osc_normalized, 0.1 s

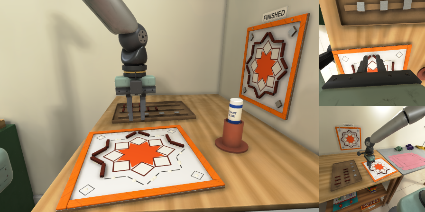R 448 288 838, 0 -1 -100, 99 14 0, 24. Base. Camera 492 -230 1024, 5 96 -29, 100 -5 -1

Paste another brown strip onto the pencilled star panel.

[0.044, 0.131, 0.000, 0.000, 0.000, 0.000, 0.56, 0.000, 0.000, 0.000]
